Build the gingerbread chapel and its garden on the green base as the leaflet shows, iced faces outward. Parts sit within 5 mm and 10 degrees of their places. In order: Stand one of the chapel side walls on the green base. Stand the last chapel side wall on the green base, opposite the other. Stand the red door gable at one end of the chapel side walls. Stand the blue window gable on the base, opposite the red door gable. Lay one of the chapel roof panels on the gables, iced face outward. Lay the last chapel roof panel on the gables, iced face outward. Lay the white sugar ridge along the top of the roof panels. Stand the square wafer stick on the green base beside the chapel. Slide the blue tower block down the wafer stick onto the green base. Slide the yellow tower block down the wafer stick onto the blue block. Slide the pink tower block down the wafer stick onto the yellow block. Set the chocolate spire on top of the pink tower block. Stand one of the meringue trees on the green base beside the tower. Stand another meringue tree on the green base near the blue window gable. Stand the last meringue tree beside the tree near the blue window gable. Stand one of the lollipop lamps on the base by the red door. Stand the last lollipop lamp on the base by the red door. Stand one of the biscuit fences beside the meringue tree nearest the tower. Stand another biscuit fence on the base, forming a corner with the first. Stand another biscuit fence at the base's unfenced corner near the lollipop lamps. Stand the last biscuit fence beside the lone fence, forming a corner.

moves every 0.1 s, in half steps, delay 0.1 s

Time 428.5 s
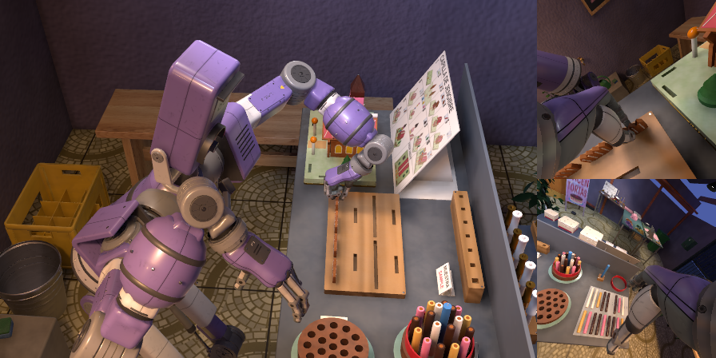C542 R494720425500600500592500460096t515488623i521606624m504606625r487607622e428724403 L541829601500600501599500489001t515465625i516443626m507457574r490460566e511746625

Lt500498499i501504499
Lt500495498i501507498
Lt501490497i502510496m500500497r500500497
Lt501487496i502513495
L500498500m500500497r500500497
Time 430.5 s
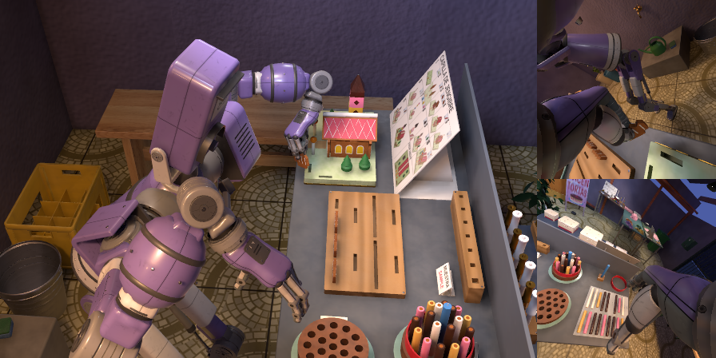C542 R494720425500600500592500460096t515488623i521606624m504606625r487607622e427723403 L514812632516596477573504568000t515463624i517446626m507455563r490458556e459760643

L478490551489448490500
L478490551494448491500e441512488
L481490546496450491500e448508489
L483490548496448491500e451510488
L485490547496448493500
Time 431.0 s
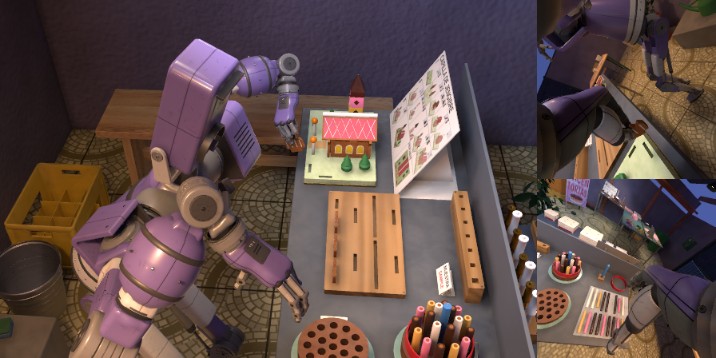C542 R494720425500600500592500460096t515488623i521606624m504606625r487607622e427723403 L509809647537592483528506596000t515463624i517446626m507455563r490458556e441766640

L487490545499448494500
L491492544499448494500
L493492543501448496500
L494492543501448498500
L498494540500448498500
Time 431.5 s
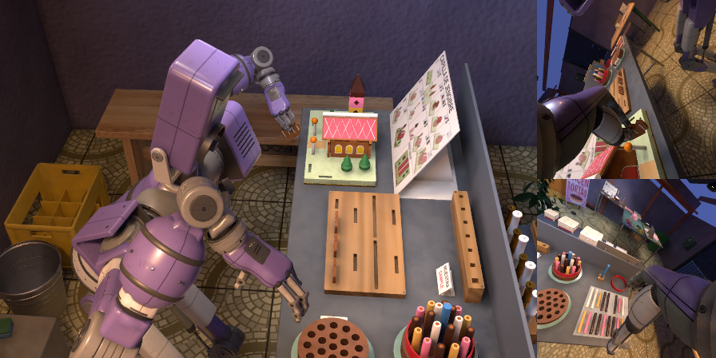C542 R494720425500600500592500460096t515488623i521606624m504606625r487607622e427723403 L506807659544590501484507599000t515463624i517446626m507455563r490458556e432768636

L500494539500448498500
L502494539500448500500
L502494539500448502500
L506496538500448502500
L508496537499448502500t503488496r500499500
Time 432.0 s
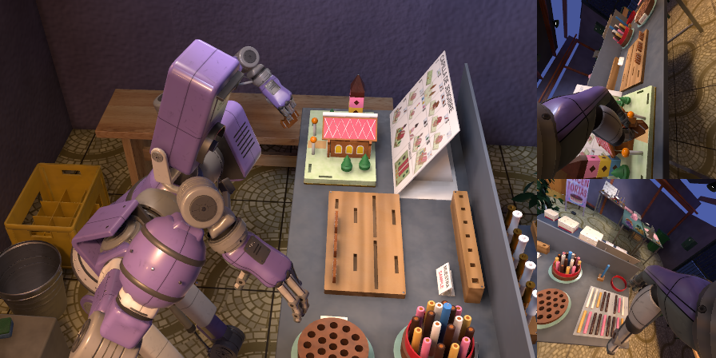C542 R494720425500600500592500460096t515488623i521606624m504606625r487607622e427723403 L506805670537590521439507579000t515463624i517446626m507455563r490458556e424770632

L509496537499448502500
L509498537499448502500
L511498536497448503500
L513498534495448503500
L515500533495448503500
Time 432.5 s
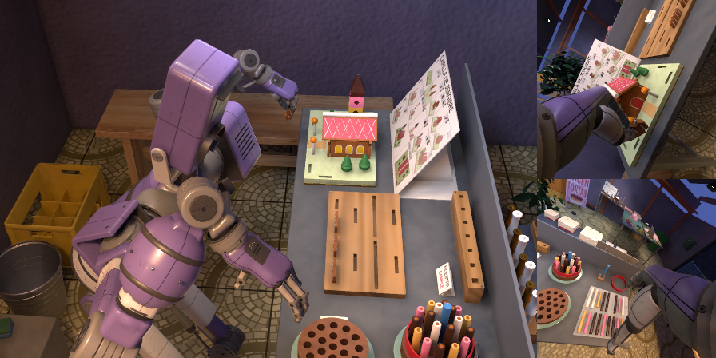C542 R494720425500600500592500460096t515488623i521606624m504606625r487607622e427723403 L508805681521592533409506540000t516463624i517446626m507455563r490457556e421768631

L517502533495450503500
L519502534495448503500e520490513
L519502534492448502500e524498512
L519502532492448500500
L521504532494448501500e533496516
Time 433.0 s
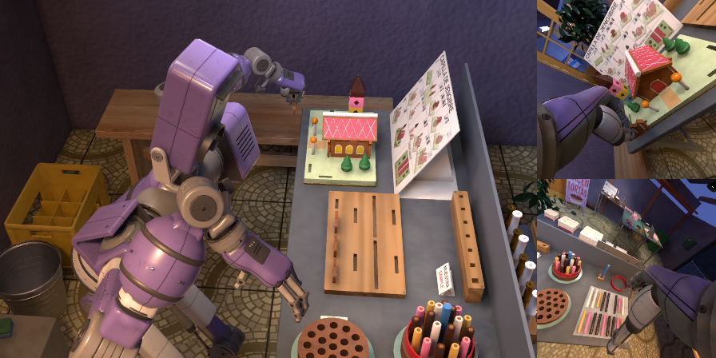C542 R494720425500600500592500460096t515488623i521606624m504606625r487607622e427723403 L512805690502595532400505493000t516463624i517446626m507455563r490457556e425763634

L523506531494448500500
L524506529492448500500
L524508529491448498500
L526510528493448498500
L528510528495446497500
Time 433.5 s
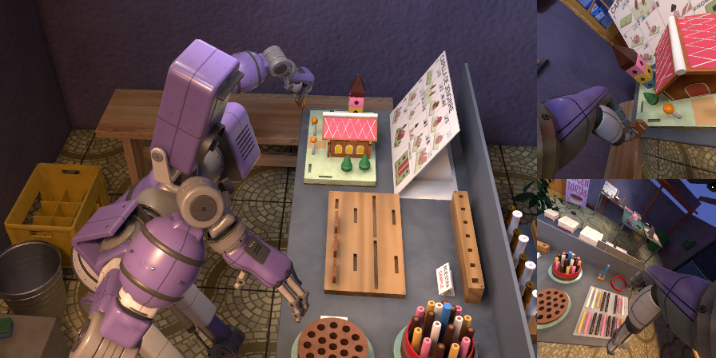C542 R494720425500600500592500460096t515488623i521606624m504606625r487607622e427723403 L518807698489597522415503447000t516463624i517446626m507455563r490457556e436762639

L529510525495446497500
L531512525495448495500
L535516524495448495500
L539520523494448493500
L545524522494448493500
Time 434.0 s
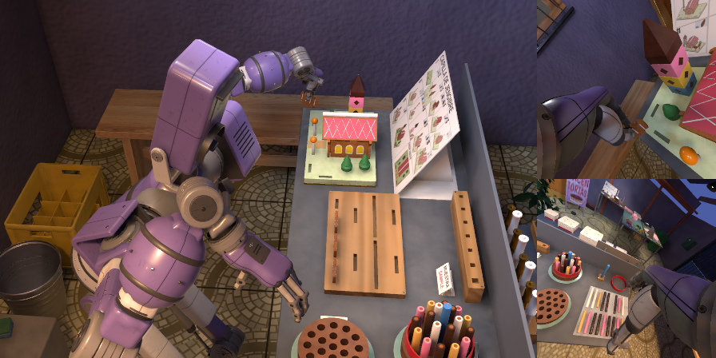C542 R494720425500600500592500460096t515488623i521606624m504606625r487607622e427723403 L527811705485598510451501413000t516463624i517446626m507455563r490457556e453763642

L554532519496450493500
L564540517496454493500
L558542510499468494500
L547538505501482498500e588468479
L523522502501492498500e551474489
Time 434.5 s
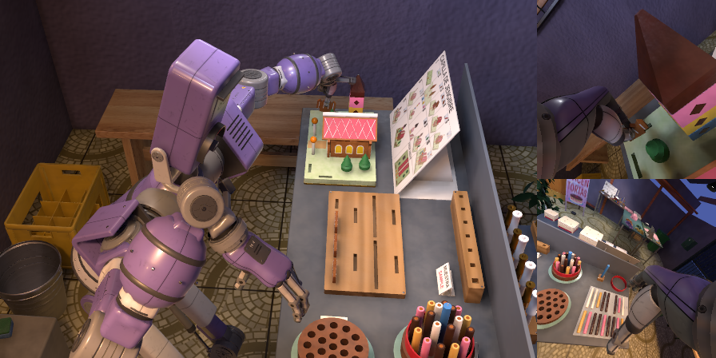C542 R494720425500600500592500460096t515488623i521606624m504606625r487607622e427723403 L541821708489599501487499401000t516463624i517446626m507455563r490457556e480760640

L509504504
L500502502500500500500
hold
L500500500
hold
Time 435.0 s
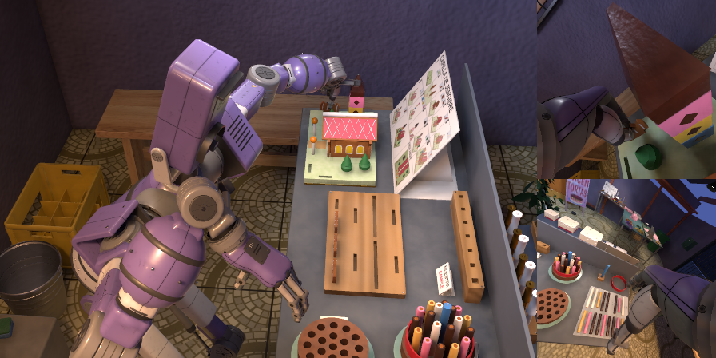C542 R494720425500600500592500460096t515488623i521606624m504606625r487607622e427723403 L543822709489599501490500401000t516463624i517446626m507455563r490457556e487756638

hold
hold
L500502502
L500504506502498500500
L500506508504498499500
L500506508504498499500
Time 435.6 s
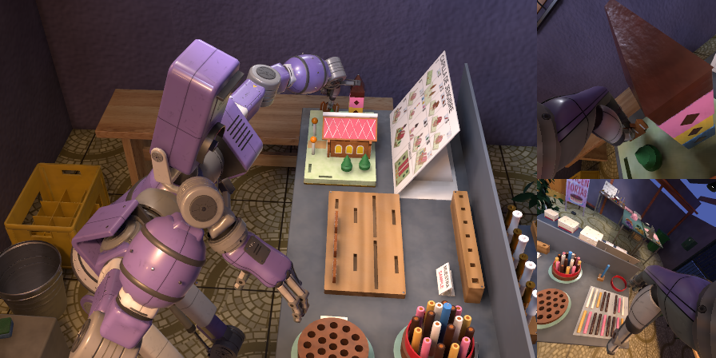C542 R494720425500600500592500460096t515488623i521606624m504606625r487607622e427723403 L543823709490599502490501400000t516463624i517446626m507455563r490457556e488756638

L501508506
L502508501
L500508500499500496500
L498508500498500492500
L494510501499500490500
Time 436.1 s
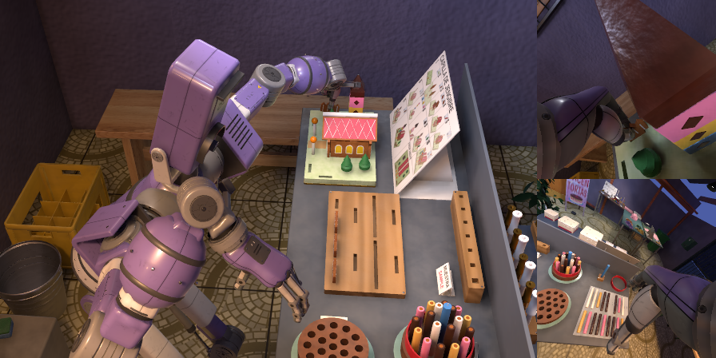C542 R494720425500600500592500460096t515488623i521606624m504606625r487607622e427723403 L544825710491600503491502400000t516463624i517446626m507455563r490457556e490756638

L494508501499500490500
L494508501499500490500
L496510501500500492500
hold
L500502498500500498500
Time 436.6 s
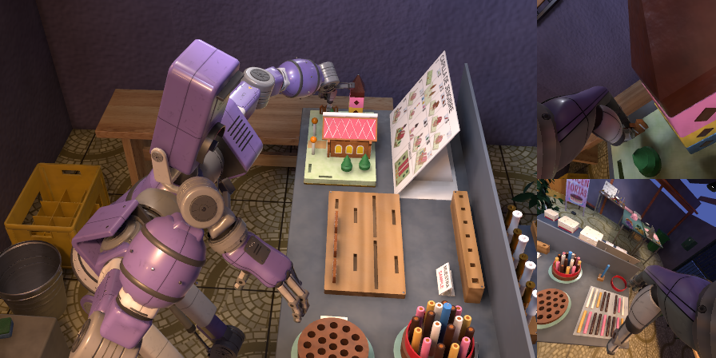C542 R494720425500600500592500460096t515488623i521606624m504606625r487607622e427723403 L542828711500600502491502400000t516463624i517446626m507455563r490457556e483759640

hold
hold
Lt501490497i501510497
L500498502t500496499i500504499
Lt500501500i500500499
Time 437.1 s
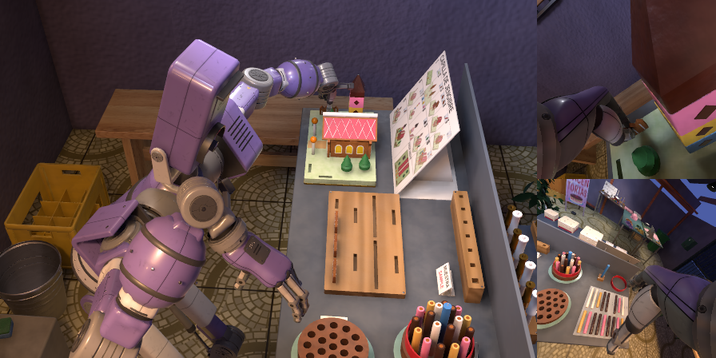C542 R494720425500600500592500460096t515488623i521606624m504606625r487607622e427723403 L542828711501600502491502400000t516463624i516445626m507455563r490457556e482759640

L500498500i500499500
Lt500502500i500498500
Lt500502500i500498500
Lt501505500i500494500m500500501r500501501
Lt500509500i499489500m500500502r500502505
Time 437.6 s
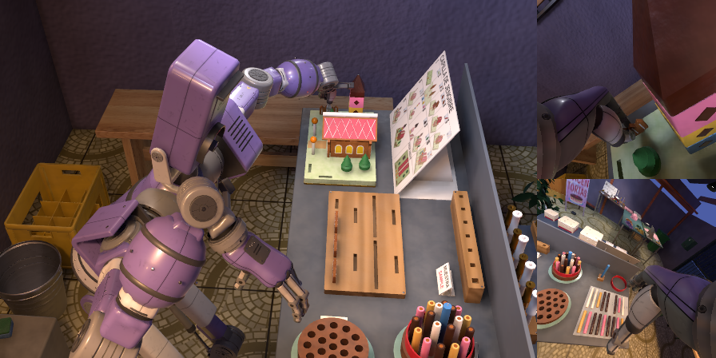C542 R494720425500600500592500460096t515488623i521606624m504606625r487607622e427723403 L542827711501600502491502400002t515466625i516443626m507455563r490457556e482759640

Lt500507500i499491500m500501507r500501505
Lt499504500m500501505r500501505
Lr500501505
L500498500m500501504r500501505
L500480500
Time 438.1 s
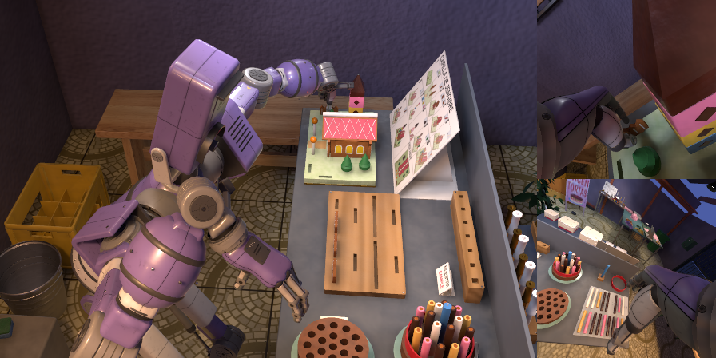C542 R494720425500600500592500460096t515488623i521606624m504606625r487607622e427723403 L542827711501600502491502400014t515474625i515433626m507457569r490459562e482759640

L500460498
L500450498m499499502
L498450500
L500468500
hold
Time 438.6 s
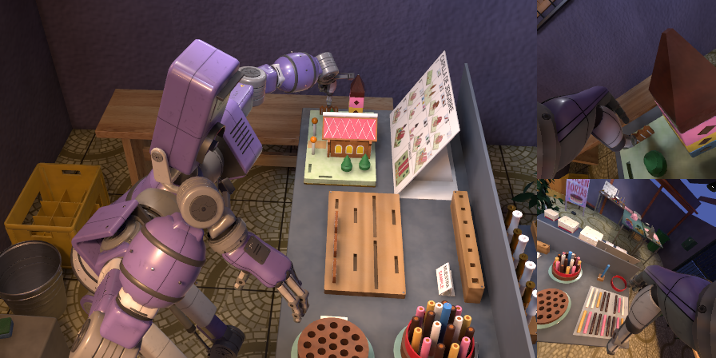C542 R494720425500600500592500460096t515488623i521606624m504606625r487607622e427723403 L542817711501600502491502400014t515474625i515433626m506457573r490459566e479758641

L500500500m500500501
hold
B499500500
B491497500
B477493501
B464489501
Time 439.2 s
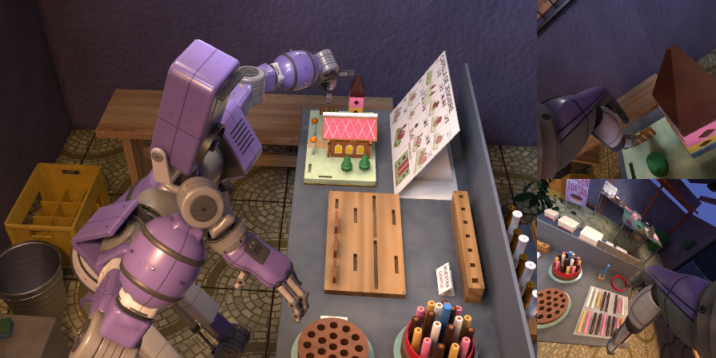C542 R494720425500600500592500460096t515488623i521606624m504606625r487607622e426723403 L542816711500600502491502400014t515474625i515433626m506457574r490459566e477758641

B459487501
B464489501
B478493501
hold
hold
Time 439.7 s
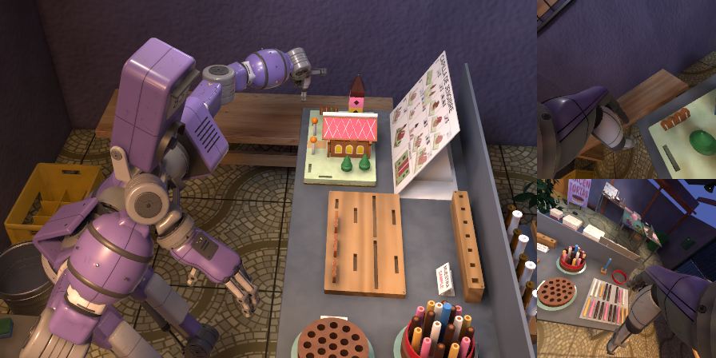C542 R473720428501600500592499461096t515488623i521606624m504606625r487607622e408723405 L520815713501600502492502400014t515474625i515433626m506457574r490459566e458758643

hold
hold
hold
hold
hold
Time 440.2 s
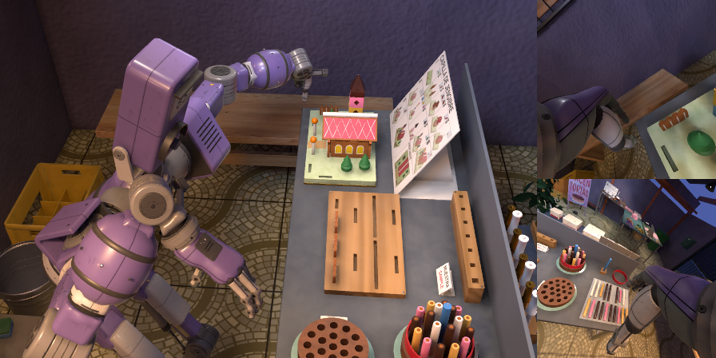C542 R475720428500600500592500461096t515488623i521606624m504606625r487607622e408723405 L522816713501600502492502400014t515474625i515433626m506457574r490459566e458758643

L492502477
L481502449500504500500
L472502423500510502500
L472502398499518504500
L477502386499530504500e418510501
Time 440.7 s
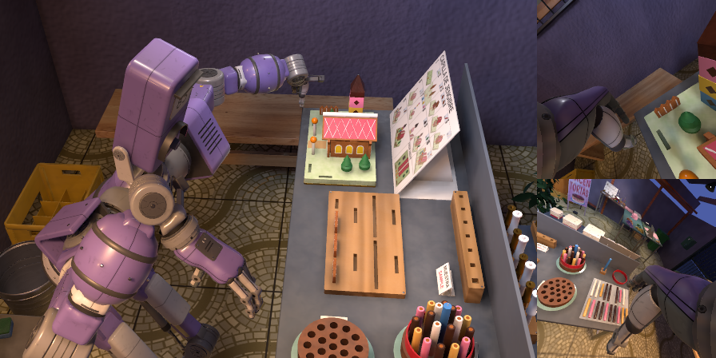C542 R475720428500600500592500461096t515488623i521606624m504606625r487607622e408723405 L518816703500600503488503401014t515474625i515433626m506457574r490459566e447761645

L480502383500538506500e427500498
L485502378500544508500e437498496
L491502376500548508500e453496495
L497502377500548508500e464492497
L502502378502548508500
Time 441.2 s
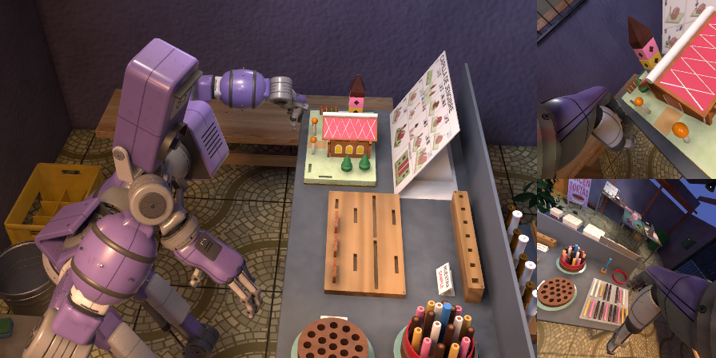C542 R475720428500600500592500461096t515488623i521606624m504606625r487607622e408723405 L513817671496600506454503411014t515474625i515433626m506457574r490459566e428762644

L505502377502550510500e493514496
L510504378502548508500e505520497
L518502376503550505500e519502503
L520502377504550507500
L522504379506548507500
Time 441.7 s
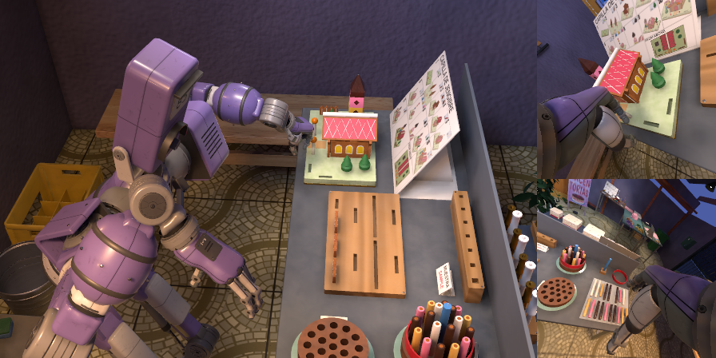C542 R475720428500600500592500461096t515488623i521606624m504606625r487607622e408724405 L516817639493599512420502440014t515474625i515433626m506457574r490459566e428763644

L525504382505548505500
L531504380505550503500e582478504
L535504386505546503500
L538506385507546502500
L543508388506542500500
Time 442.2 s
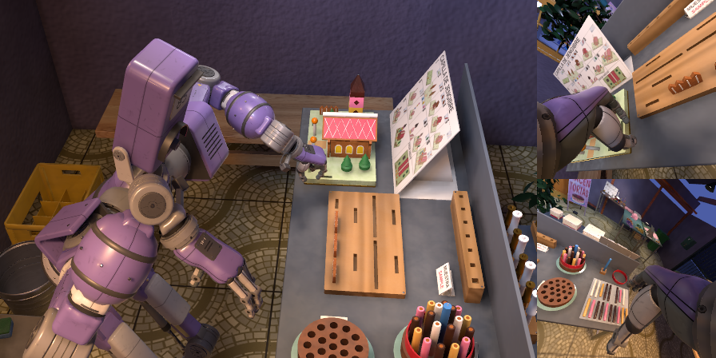C542 R475720428500600500592500461096t515488623i521606624m504606625r487607622e408723405 L523818607497598521402501482014t515474625i515433626m506457574r490459566e448758645

L548510391504534501500
L548514399502526501500
L542518421500514500500
L534520446500506500500
L518512473
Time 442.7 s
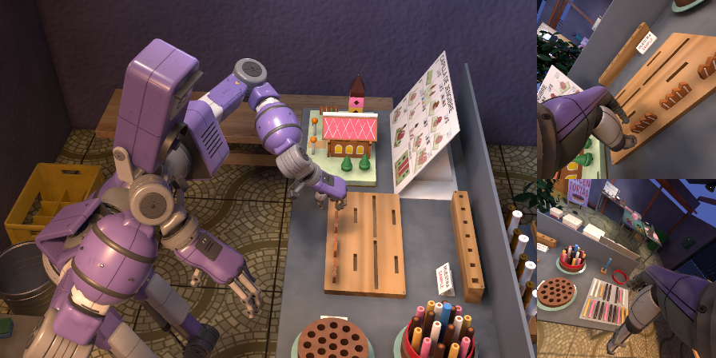C542 R475720428500600500592500461096t515488623i521606624m504606625r487607622e408723405 L536821579502597526400500510014t515474625i515433626m506457574r490459566e480749635

hold
L498500500498500499500
hold
hold
L503512503
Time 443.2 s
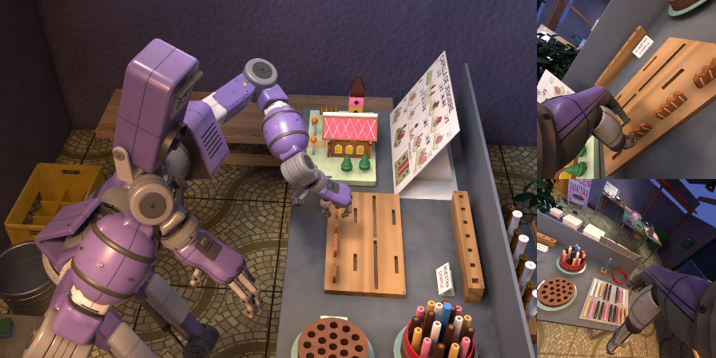C542 R475720428500600500592500461096t515488623i521606624m504606625r487607622e408724405 L538823576503597526401500510014t515474625i515433626m506457574r490459566e485748632

L502524508t500496500i500505500
L502526510t500494500i500507500
L502524508i500507500
L501516504t500495500i501507500
L500508502t500495500i501507500
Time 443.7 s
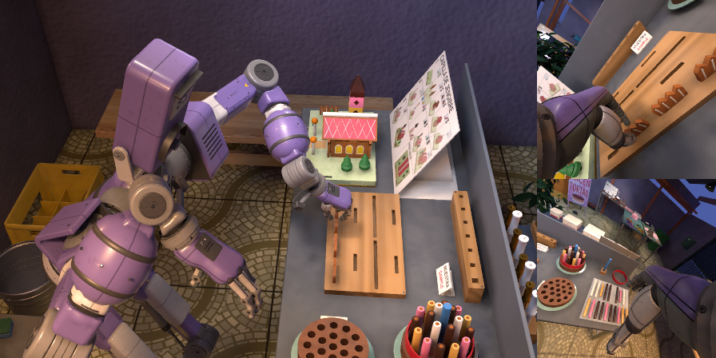C542 R475720428500600500592500461096t515488623i521606624m504606625r487607622e408724405 L538828578503597526401500510006t515469625i515439626m506457574r490459566e486748631

Lt500495500i501507500
Lt500495500i501507499
Lt500499500i500504499
Lt500494498i501508497m500500499r500500499
Lt501489496i502511496m500500497r500500497
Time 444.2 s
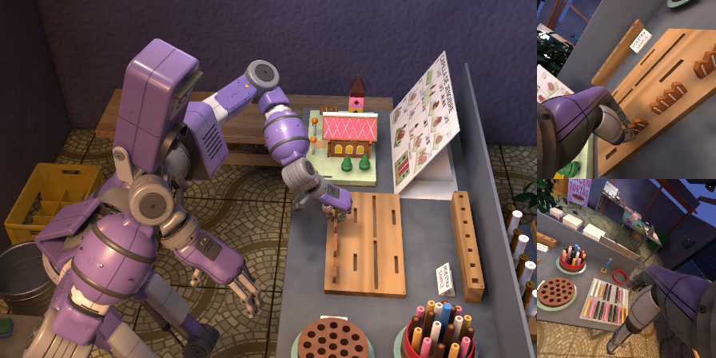C542 R475720428500600500592500461096t515488623i521606624m504606625r487607622e408724405 L538829578503597525401500510000t515465625i516445626m506457574r490459566e486748631

Lt501486495i502513495
L500498500t501487496m500500497r500500497
L500484500t501488496m500500497r500500497
L499468502t501489496m500500497
L489458515m500500497r500500497
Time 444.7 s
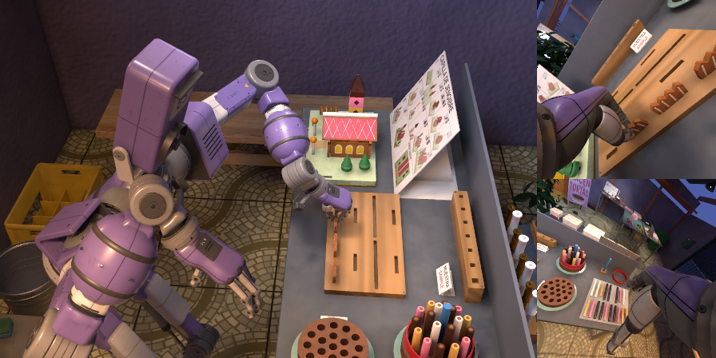C542 R475720428500600500592500461096t515488623i521606624m504606625r487607622e408724405 L538828578503597526401500510000t515464624i516446626m506457570r490459562e485748632

L479454532
L466450560m500500497r500499497
L454448586
L452452601m500500497r500499498
L453460607504500501500e353546521
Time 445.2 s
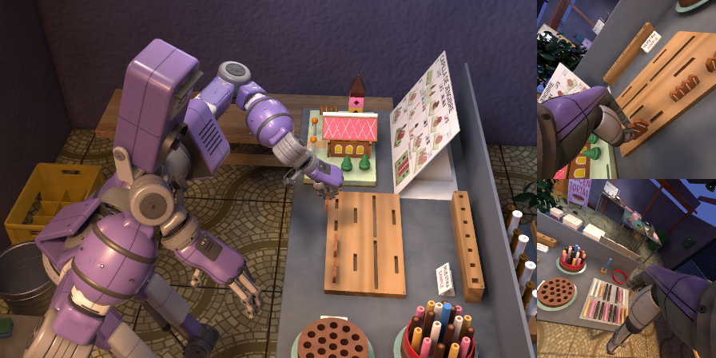C542 R475720428500600500592500461096t515488623i521606624m504606625r487607622e408724405 L531815590503597525401500510000t515464624i516446626m506457566r490458558e462756642

L457466612t502488496m500499498r500499498e367528505
L464472617506500500500e383520495
L468478618e402512488
L473484620506500500500e418500488
L479488625506500500500e437492489
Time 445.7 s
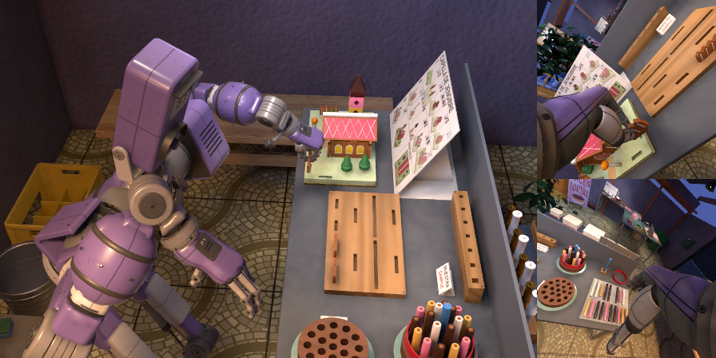C542 R475720428500600500592500461096t515488623i521606624m504606625r487607622e408723405 L520806621503596528401500511000t515464624i516446626m506456564r490457556e428765643

L485494626506500499500
L492502622506500499500
L497508625506500500500
L505516623506500500500
L511522623506500499500
